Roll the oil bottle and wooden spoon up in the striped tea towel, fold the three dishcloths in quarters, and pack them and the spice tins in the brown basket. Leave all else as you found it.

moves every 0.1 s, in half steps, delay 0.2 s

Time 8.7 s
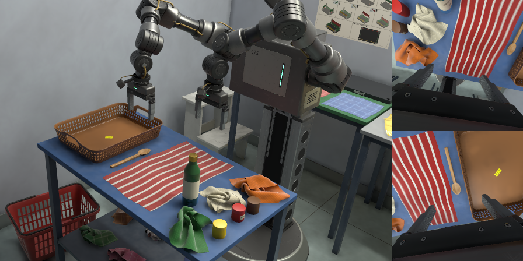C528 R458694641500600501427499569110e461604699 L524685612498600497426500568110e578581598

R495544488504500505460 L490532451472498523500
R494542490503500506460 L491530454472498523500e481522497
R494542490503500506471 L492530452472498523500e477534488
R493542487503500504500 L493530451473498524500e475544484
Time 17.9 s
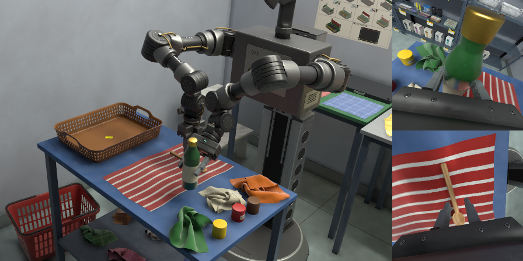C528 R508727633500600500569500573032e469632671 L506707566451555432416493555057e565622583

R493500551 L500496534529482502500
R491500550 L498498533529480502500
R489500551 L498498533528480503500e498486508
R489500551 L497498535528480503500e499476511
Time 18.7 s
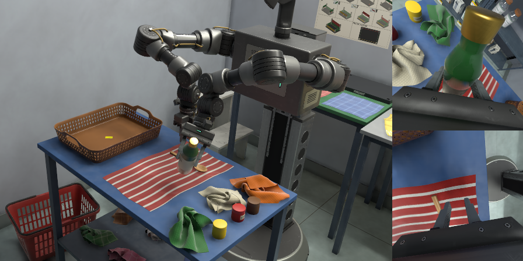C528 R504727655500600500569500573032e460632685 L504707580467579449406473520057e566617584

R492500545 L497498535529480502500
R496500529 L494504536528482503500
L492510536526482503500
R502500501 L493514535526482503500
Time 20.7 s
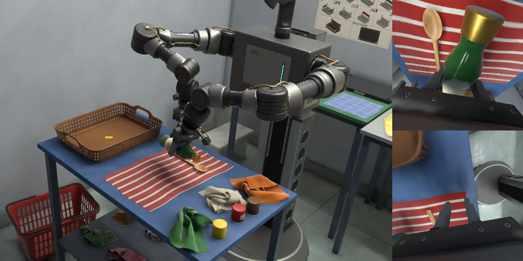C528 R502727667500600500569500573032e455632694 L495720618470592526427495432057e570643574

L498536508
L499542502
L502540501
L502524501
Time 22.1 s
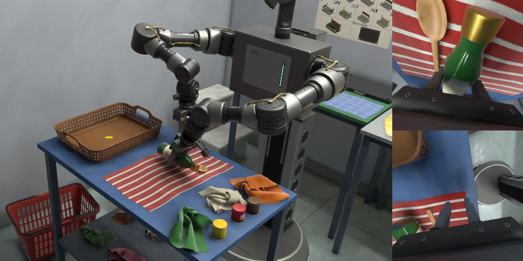C528 R503727667500600500569500573032e456632694 L494732622467589532431501427057e571655575

L500504500
L502504501
L502504501
L501504498501500503500
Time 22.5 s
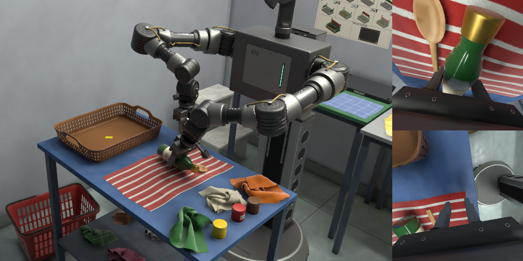C528 R503727667500600500569500573032e456632694 L494734622467589532431501427057e571656575

L501504498
L503504499
hold
hold
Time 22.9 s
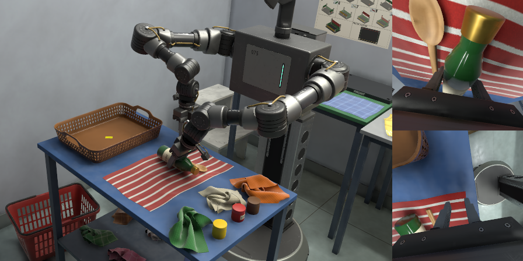C528 R503727667500600500569500573032e456632694 L494735621466588532431500427057e572658574

hold
L500496500
hold
L500498500
L502500501
L502502501
hold
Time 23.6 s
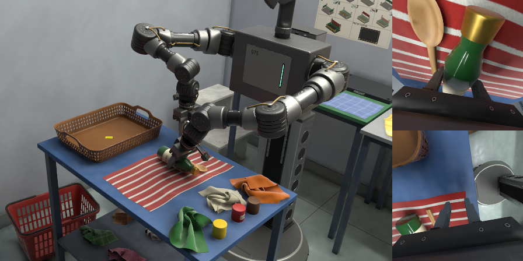C528 R503727667500600500569500573032e456632694 L494736621466588532431500427057e572658575

L500502500
L500496500
hold
hold
hold
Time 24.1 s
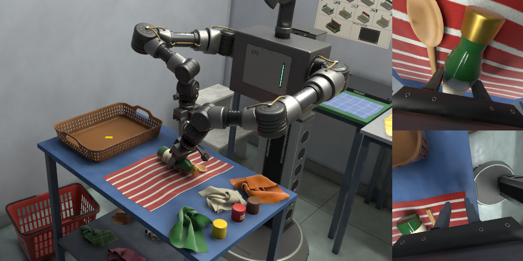C528 R503727667500600500569500573032e456632694 L494736622467589532431500427057e572658575

hold
hold
L500500500500500500513
hold
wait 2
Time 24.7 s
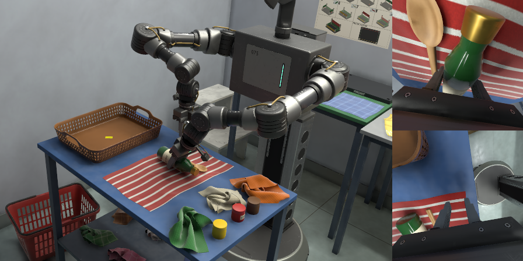C528 R503727667500600500569500573032e456632694 L494736621466588532431500427057e572658575

hold
hold
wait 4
L506480497
L511460492
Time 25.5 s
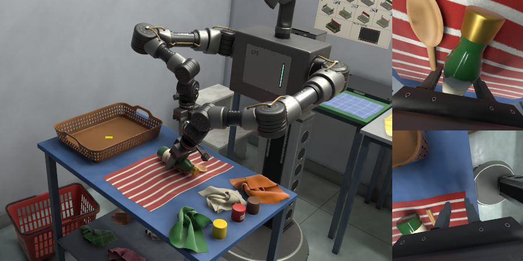C528 R503727667500600500569500573032e456633694 L494736621466588532431500427070e572658575

L513452489
L513456489
L510454490
L510458490
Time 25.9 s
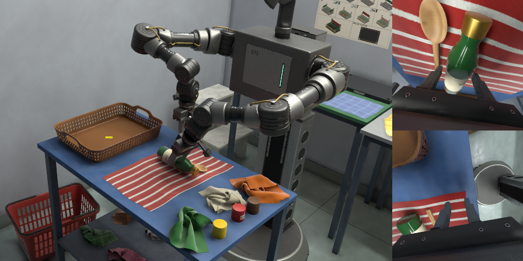C528 R503727667500600500569500573032e456633694 L496729620466588532431500427070e574654572

L506472494
hold
hold
hold
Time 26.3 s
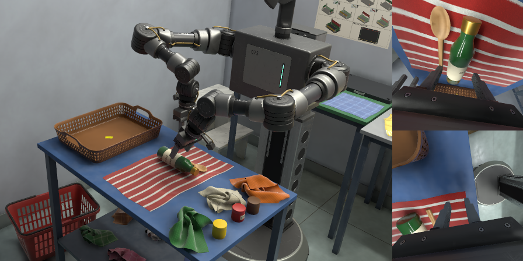C528 R503727667500600500569500573032e456633694 L498721618466588532431500427070e576649569

R501502498500500500497 L535502503491500491460
R505504496500500500497 L572502505482500479500
R506504497 L586502505477500476500
R506506497 L587502508477500476500
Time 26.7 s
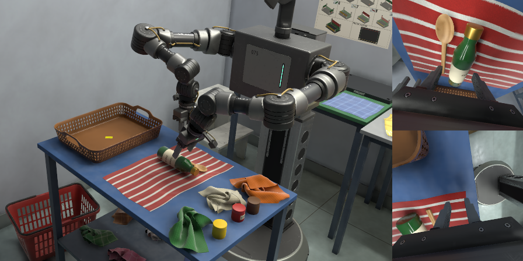C528 R503727666500600500569500573031e456633694 L503721618471591529431501427070e576648569

R505506496 L587502508477500476500e483464514
R505506496 L585502507477500474500e478446520
R505504496 L588502506477500474500e475428530
R505504496 L584502509478500477500e473428538
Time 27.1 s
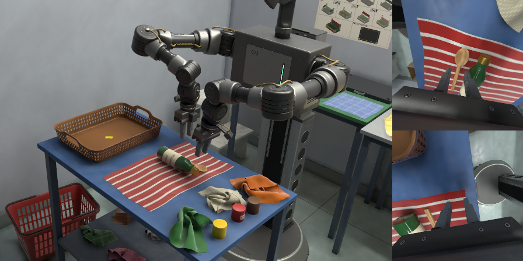C528 R504729665500600500569500573029e456634692 L521722620487598512432500427030e574640571

R506504497 L571516516485500485500e477460531
R505504496 L555530525495500493500e484498517
R506508494 L547542530
R506506494 L541540529
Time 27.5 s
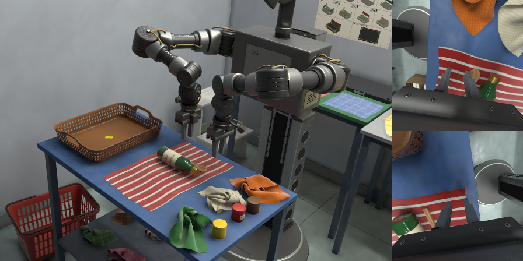C528 R505729665500600500569500573029e457635691 L537724623500600500432499427030e569628577

L524522519
hold
hold
R500502500
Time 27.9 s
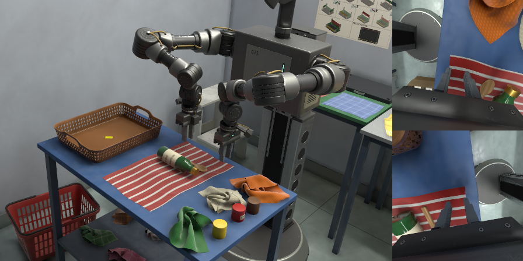C528 R506730664500600500569500573029e457636689 L544731628500600500432500427030e566633579

R500504500 L500502500
R500512500 L501512498
R500522500 L499522497
R501528498 L499528497
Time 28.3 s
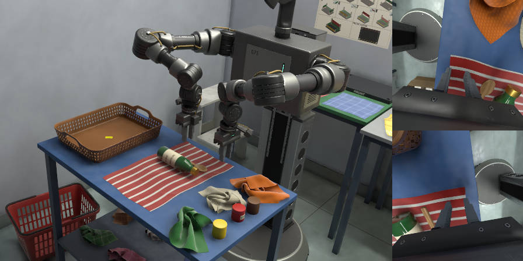C528 R506731664500600500569500573029e457636689 L544731628500600500432500427030e566634579

R501526498 L499526497
R498516499 L499516497
L500506500
L500500500499500502500
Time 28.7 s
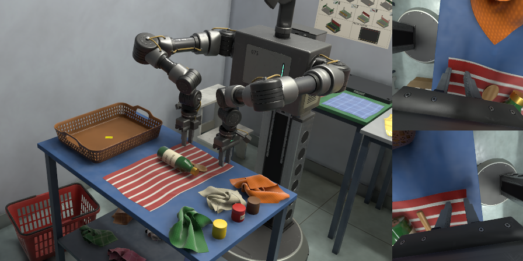C528 R506737663500600500569500573029e457641689 L544736627501600500432501427030e566638579

R502500501
hold
hold
R500502500 L500502500
hold
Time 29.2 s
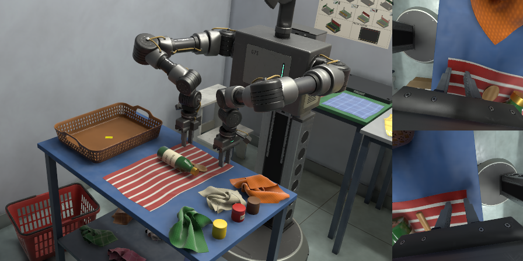C528 R506737664500600500569500573029e457642689 L544737627500600500432500427030e566639579

R500504500 L502504501
R500504500 L500506500
R500504500 L500506500
R500504500 L500504500
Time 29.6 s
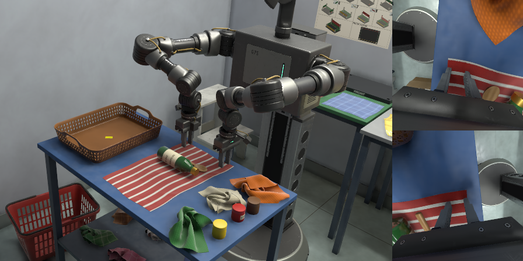C528 R506738664500600500569500573029e457642689 L544737627500600500432500427030e566639579

R500504500
hold
hold
R500504500500500500497 L500504500500500500497
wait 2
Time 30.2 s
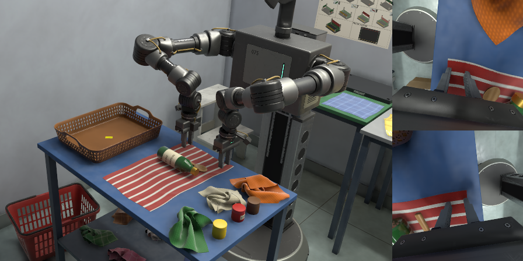C528 R506738664500600500569500573029e457643689 L544738627500600500432500427030e566640579

R500504500498500499497 L500504500500500500497
hold
R498504499500500500497 L500504500500500500497
hold
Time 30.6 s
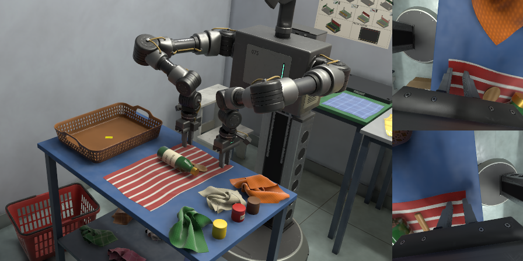C528 R506738664500600500569500573024e457643689 L544738627500600500432500427025e566640579

R498504499500500500497 L500506500500500500497
hold
R500506500500500500497 L500504500500500500497
hold
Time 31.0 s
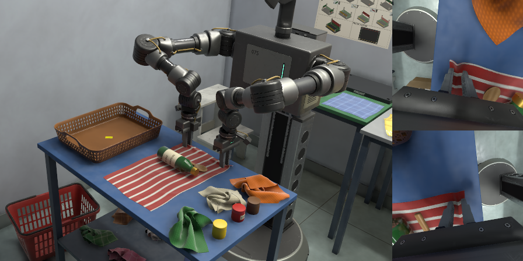C528 R506738664500600500569500573018e457643689 L544738627500600500432500427020e566640579

R498504499500500500497 L498504499500500500497
hold
R498504499500500500497 L500506500500500500497
hold
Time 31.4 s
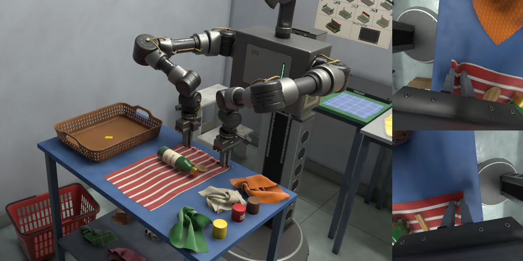C528 R506738664500600500569500573013e457643689 L544738627500600500432500427015e566640579

R500506500499500502497 L501504498500500500497
hold
R500504500500500500497 L500504500500500500497
L500506500
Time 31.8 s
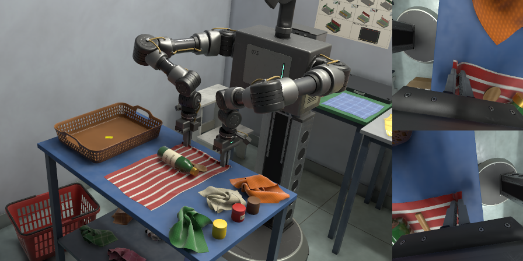C528 R506738664500600500569500573006e457643689 L544738627500600500432500427009e566640579

L500504500500500500497
hold
hold
R500506500500500500507 L500506500500500500507
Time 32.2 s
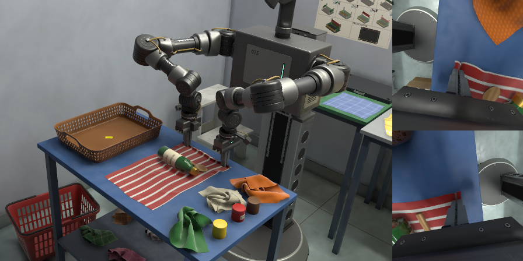C528 R506738664500600500569500573002e457643689 L544738627500600500432500427002e566640579

hold
hold
R498504499 L500504500
hold
hold
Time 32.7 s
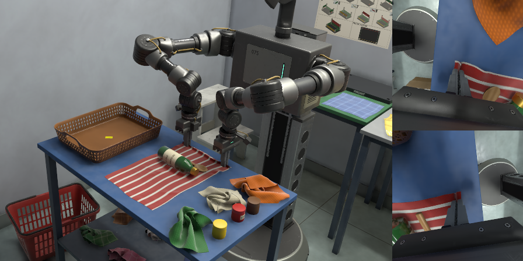C528 R506738664500600500569500573003e457643689 L544738627500600500432500427003e566640579

hold
R499506502 L500506500
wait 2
R500504500 L500504500
hold
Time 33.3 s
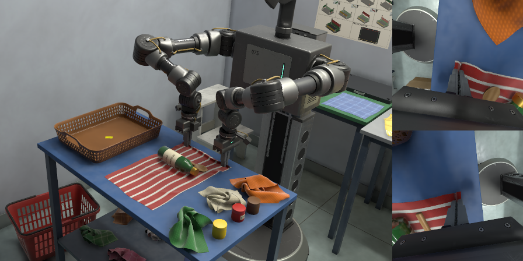C528 R506738664500600500569500573002e457643689 L544738627500600500432500427003e566640579

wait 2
R496492498500500500490 L499492497500502500490
R493480496 L496480495
R494472494 L495472493
R496470495 L497470494
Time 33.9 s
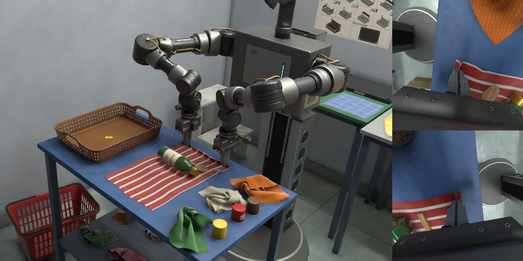C528 R505737663500600500569500573002e457642689 L543737627500600500431500427003e566639579

R494468494 L496470495
R492470494503500499500 L494470494
R488470489 L491470491
R487472486 L487472486
